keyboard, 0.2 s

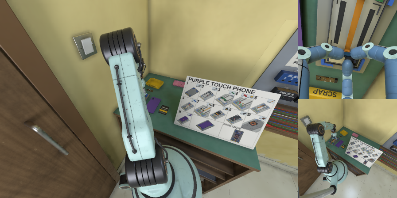R -70 564 652, 0 100 0, -75 0 66, 14, tips 0 -15 133, 13 7 133, -13 7 133. Base. Head -97 43. Camera 599, 0 68 73, 100 0 0

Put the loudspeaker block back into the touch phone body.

> r5 q12
